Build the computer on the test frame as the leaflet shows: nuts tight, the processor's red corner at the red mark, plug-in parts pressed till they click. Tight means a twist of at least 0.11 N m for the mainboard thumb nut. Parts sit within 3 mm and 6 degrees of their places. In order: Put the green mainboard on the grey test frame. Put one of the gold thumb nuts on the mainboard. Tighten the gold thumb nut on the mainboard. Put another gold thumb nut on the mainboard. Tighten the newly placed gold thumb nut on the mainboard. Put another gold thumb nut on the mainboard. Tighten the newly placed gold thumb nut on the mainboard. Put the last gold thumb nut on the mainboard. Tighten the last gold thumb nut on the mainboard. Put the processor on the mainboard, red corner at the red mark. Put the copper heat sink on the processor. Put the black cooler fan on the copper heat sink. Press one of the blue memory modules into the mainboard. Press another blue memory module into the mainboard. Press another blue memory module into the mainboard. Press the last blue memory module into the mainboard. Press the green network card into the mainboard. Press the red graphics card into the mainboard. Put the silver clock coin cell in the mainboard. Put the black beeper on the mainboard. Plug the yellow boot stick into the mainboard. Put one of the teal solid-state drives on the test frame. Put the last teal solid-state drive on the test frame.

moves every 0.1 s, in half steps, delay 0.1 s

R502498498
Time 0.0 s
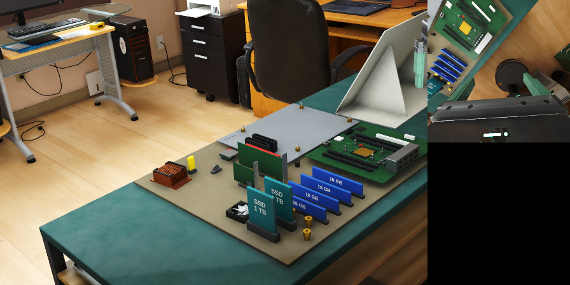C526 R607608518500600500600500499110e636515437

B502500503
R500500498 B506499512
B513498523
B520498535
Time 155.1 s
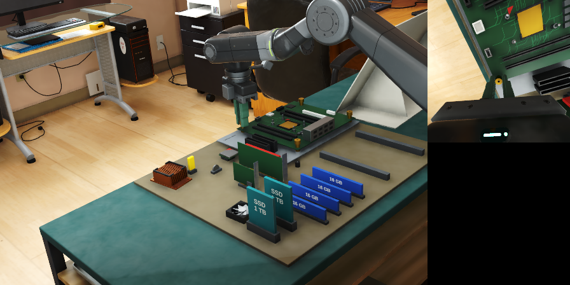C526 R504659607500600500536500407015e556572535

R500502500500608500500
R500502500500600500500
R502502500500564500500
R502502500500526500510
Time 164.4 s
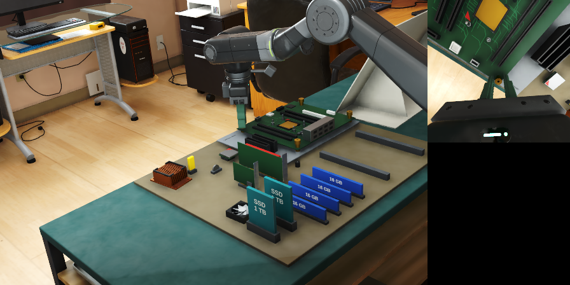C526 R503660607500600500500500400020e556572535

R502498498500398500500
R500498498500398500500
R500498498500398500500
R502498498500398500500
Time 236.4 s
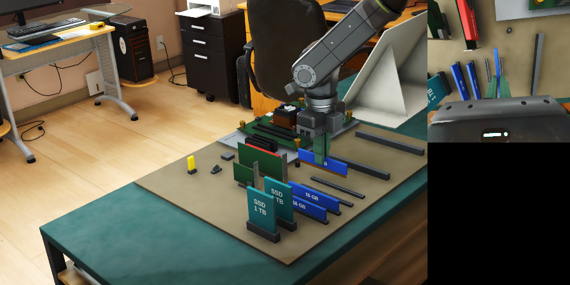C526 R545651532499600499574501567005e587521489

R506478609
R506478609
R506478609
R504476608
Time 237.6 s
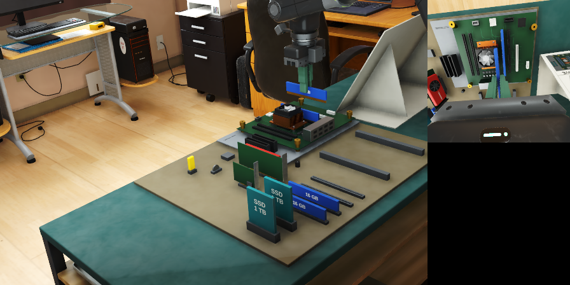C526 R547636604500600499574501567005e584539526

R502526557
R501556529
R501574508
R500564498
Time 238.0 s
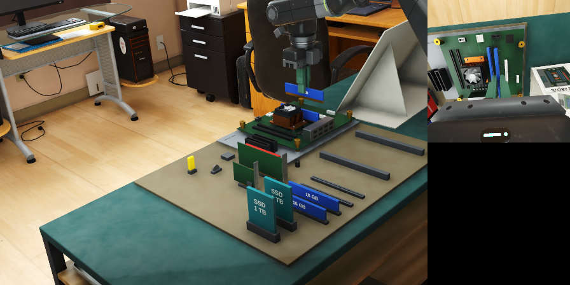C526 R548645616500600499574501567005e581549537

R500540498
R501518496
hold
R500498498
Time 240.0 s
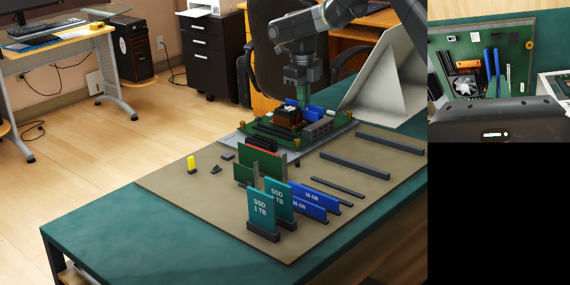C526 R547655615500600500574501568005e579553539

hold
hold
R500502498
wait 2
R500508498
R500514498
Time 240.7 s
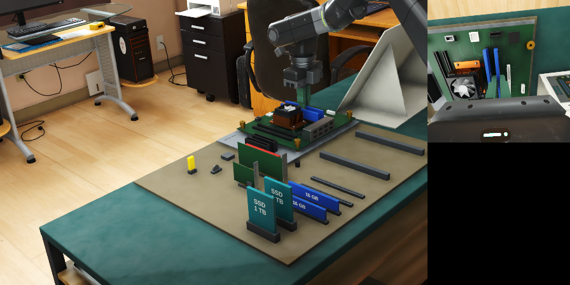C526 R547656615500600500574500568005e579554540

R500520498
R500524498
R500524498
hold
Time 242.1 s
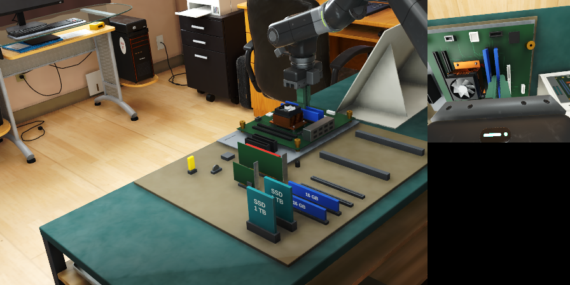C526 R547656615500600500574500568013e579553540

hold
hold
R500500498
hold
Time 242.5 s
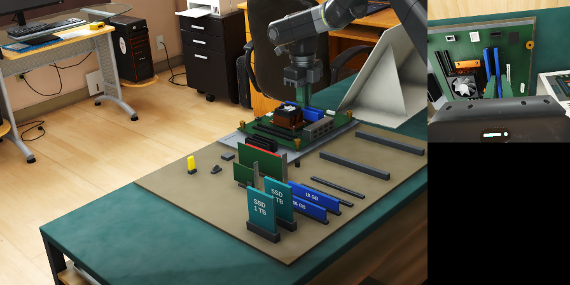C526 R547656615500600500574500568011e579553539

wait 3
R500486498
R501468496
R500450486
R497442471500500500509
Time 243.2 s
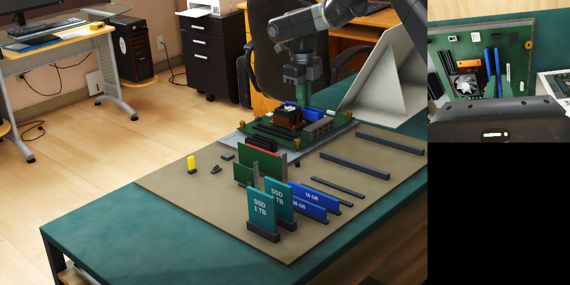C526 R547653615500600500574500568011e580552539

R494458442
R493484413
R489498397
R488502392
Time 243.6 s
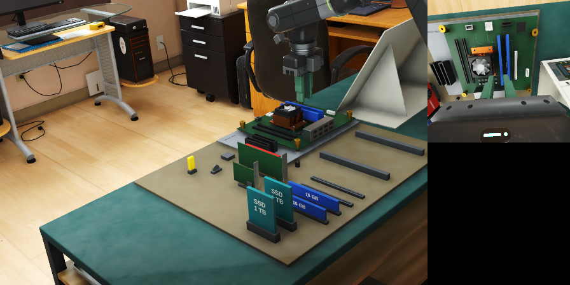C526 R546644603500600500574500568020e582542529

R489502390
R490502391500500500500
R490504391
R489504390
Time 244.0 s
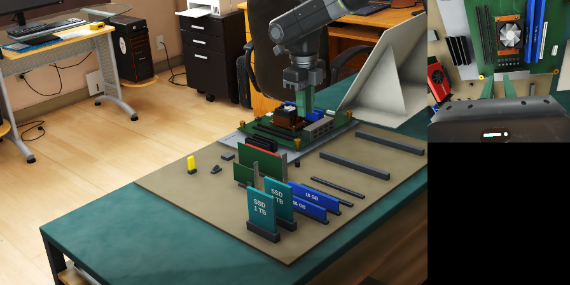C526 R544645579500600500574500568020e583532515

R489504390
R490502391
R490502391
R490504391
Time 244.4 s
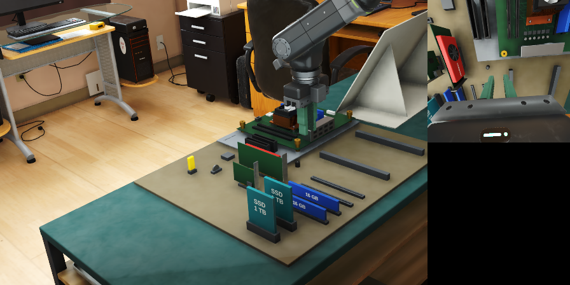C526 R541646555500600500574500568020e584526501

R490504391
R488504392
R490504393
R490506395
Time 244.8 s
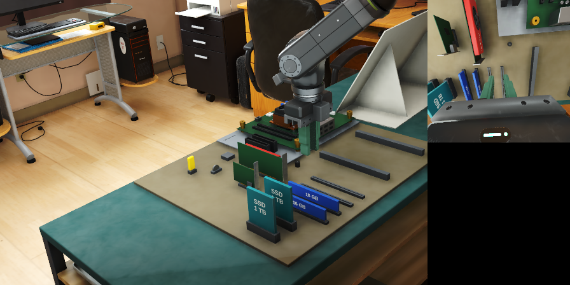C526 R539647531500600500574500568020e586521489

R491516409
R494528430
R497534461
R500530486
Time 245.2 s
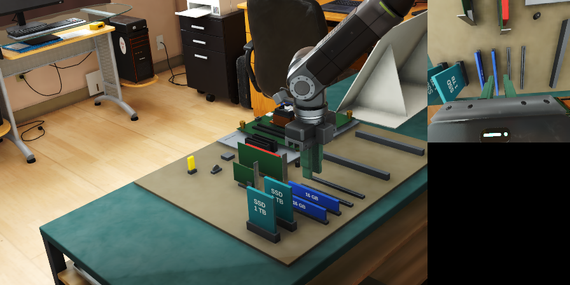C526 R537651511500600501574500568020e586520480

R500518498
hold
hold
hold
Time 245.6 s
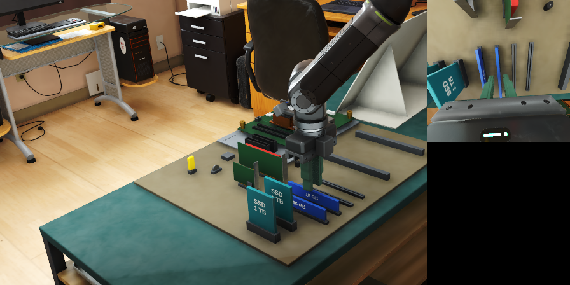C526 R536656510500600500574500568020e582522481

hold
hold
R504500503
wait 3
R502508498
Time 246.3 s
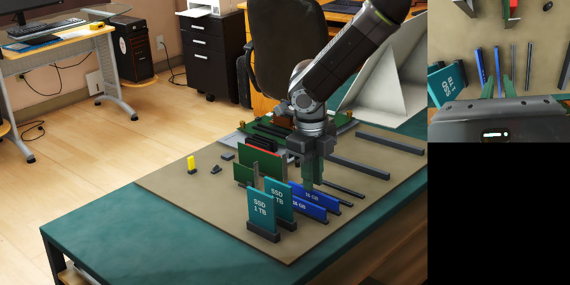C526 R536656510500600500574500568020e582522481

R502518498
R502524500
R502524500
R502516500500502500500
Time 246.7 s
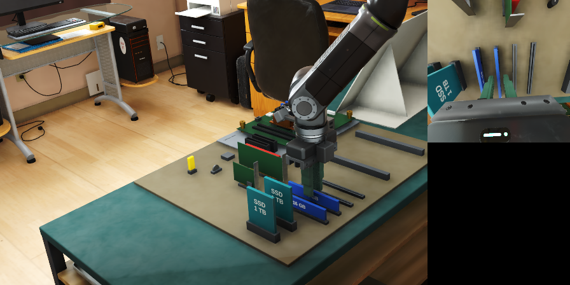C526 R537660510500600500574500568020e579523482

R502508500
hold
hold
R502498498500500500480
hold
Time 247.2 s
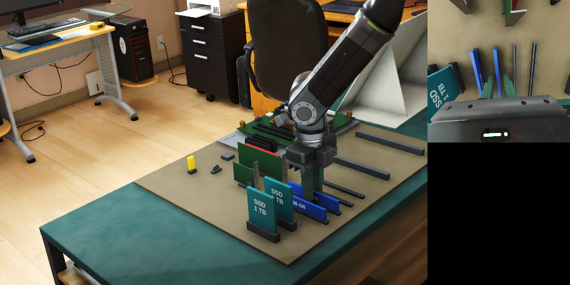C526 R536662510500600500574500567020e577525482

hold
hold
hold
hold
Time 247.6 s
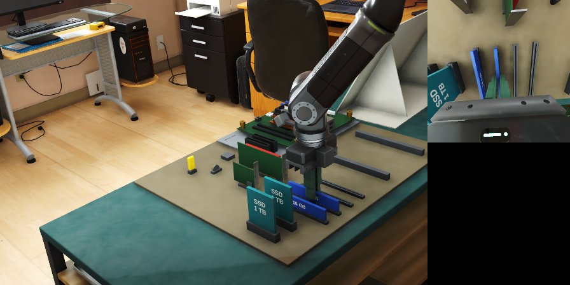C526 R537662510500600500574500567005e577525482

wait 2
R502486500
R502470500
R502446500
R502426502
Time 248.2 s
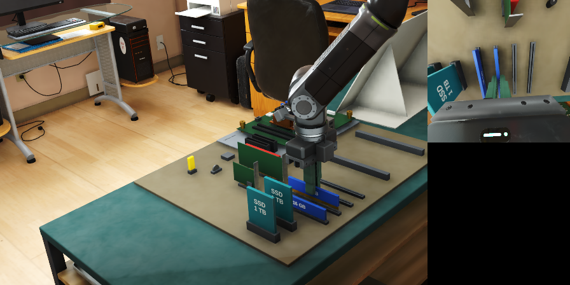C526 R537657510500600500574500567005e580523482

R500418512
R500426526
R494454556
R491482586
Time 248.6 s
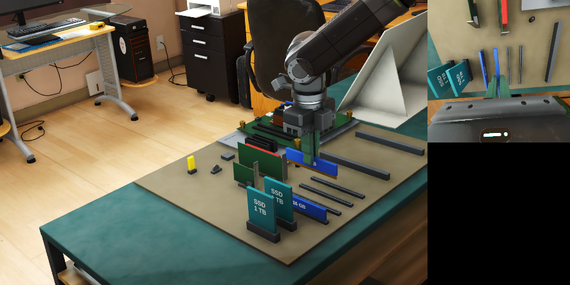C526 R536641514500600500574500567005e592518479

R489496602
R488498605
R490500606
R489502608
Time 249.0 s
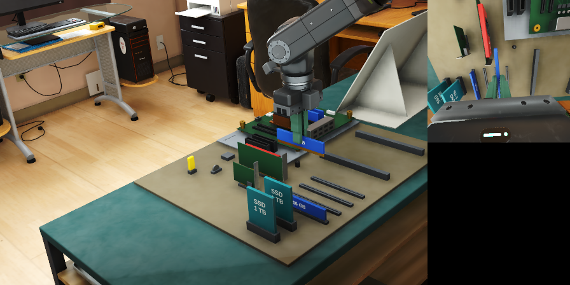C526 R533640536500600499574500567005e587521489

R489500608
R488500605
R488500605
R490500606
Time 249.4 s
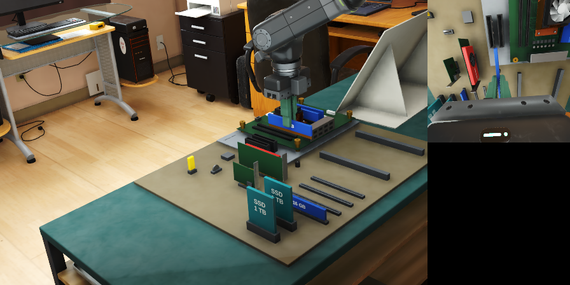C526 R530640560500600499574500567005e581527502

R490500606
R490500604
R489504598
R491512588502498500500
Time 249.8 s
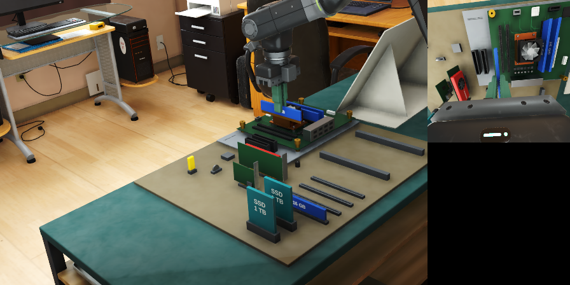C526 R528641584500600499574500567005e575537516

R493536562
R498554534
R500550512
R500534502
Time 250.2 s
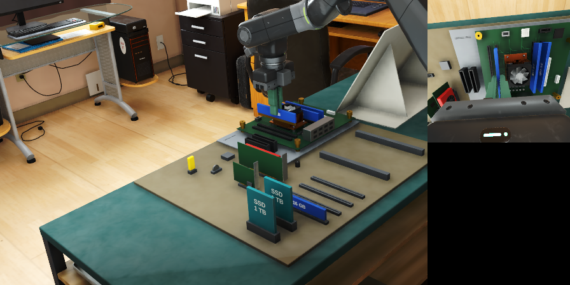C526 R526650596500600500574500568005e571547526

R501518496
hold
hold
hold
hold
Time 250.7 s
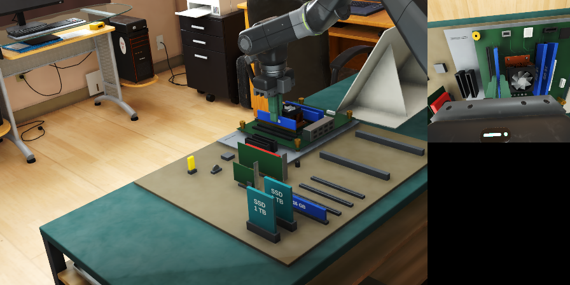C526 R526653596500600500574500568005e570549527

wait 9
R501504496
R501512496
R500516498
R500514500
hold
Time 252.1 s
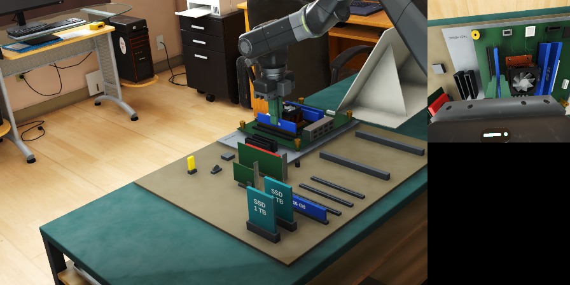C526 R526655596500600500574500567005e569550528

hold
R502508498
R502514498
R500520498
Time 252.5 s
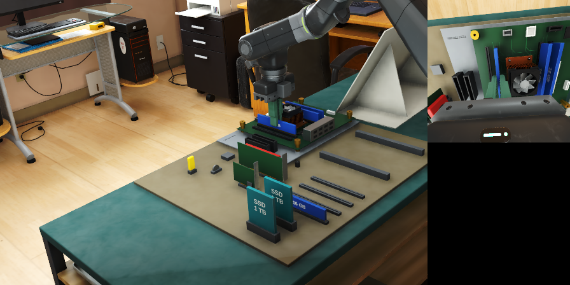C526 R526656596500600500574500567005e569550528

R500526498
hold
hold
R502516498
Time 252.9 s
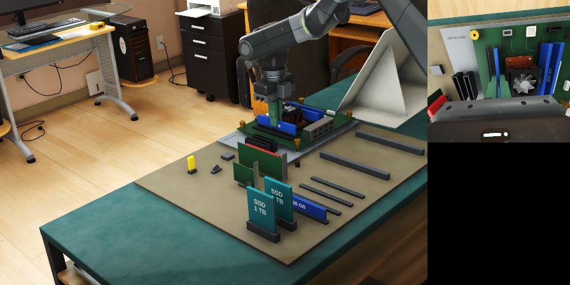C526 R526657596500600500574500568005e568551529

R502508498
R502500498
R500492498
hold
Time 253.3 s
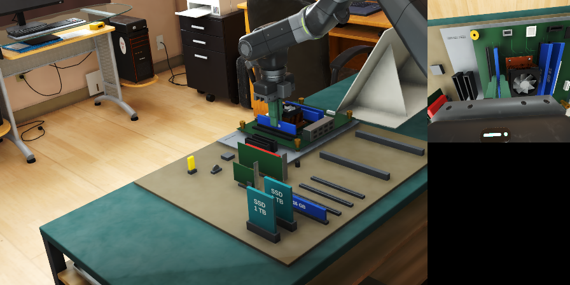C526 R526657596500600500574500568005e569550528

hold
R500492498500500500510
R502492498500500500506
hold
hold
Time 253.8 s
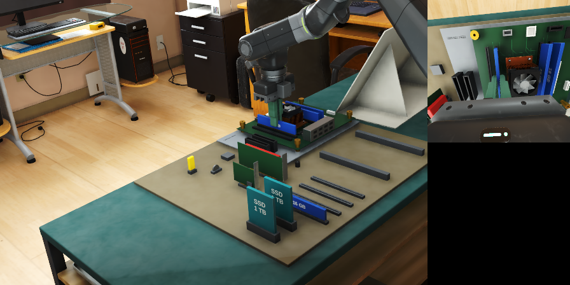C526 R526656596500600500574500568009e569550528

hold
R500500498
hold
hold
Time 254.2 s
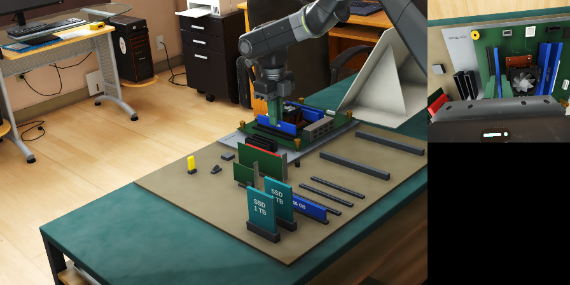C526 R526656596500600500574500568011e569550528

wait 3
R502486498
R502470498
R501446494
R500432486500500500509
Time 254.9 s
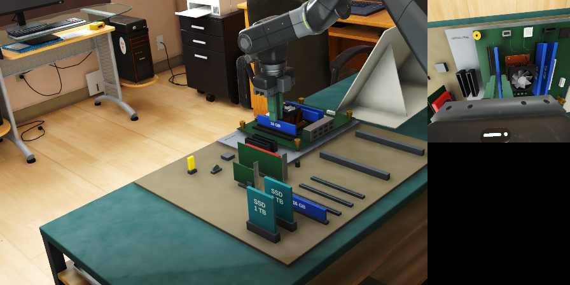C526 R526651595500600500574500567011e570549527

R503444462
R503468436
R503486413
R503498399
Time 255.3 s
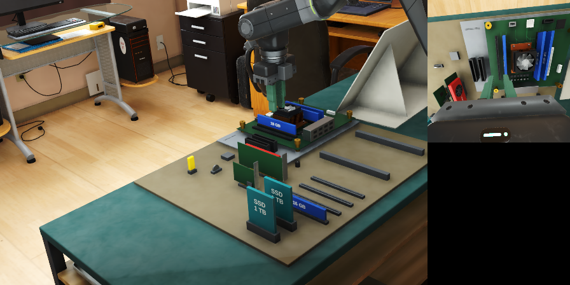C526 R526641585500600500574500568020e573540520

R504502395
R504502395
R504502393
R504504393
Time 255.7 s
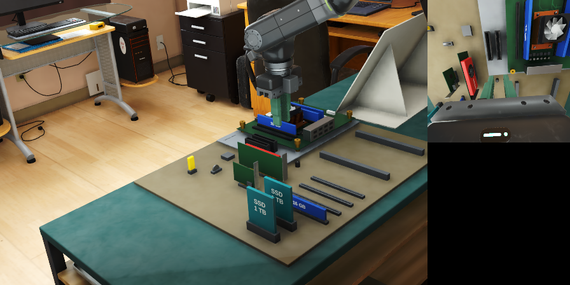C526 R527642562500600501574499567020e577531506

R504504395
R506502395
R506502394
R504502393
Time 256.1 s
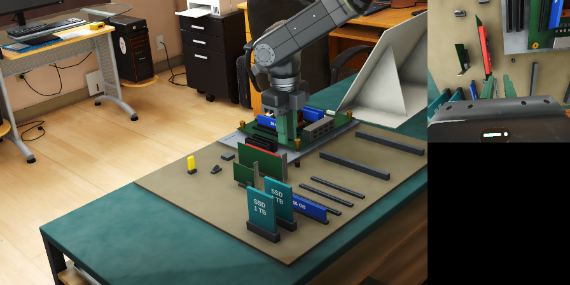C526 R528643539500600501574499567020e581525494

R504504395
R506504395
R505506399
R504512407
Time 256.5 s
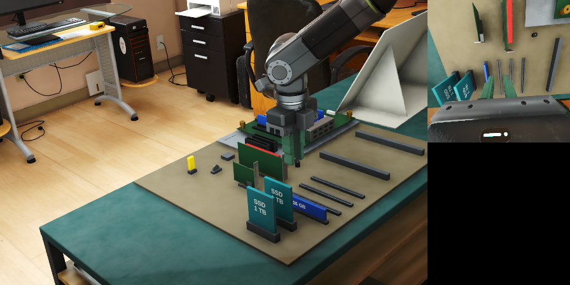C526 R528644515500600501574499567020e585521482

R503532434
R503550460
R501548484
R501534496
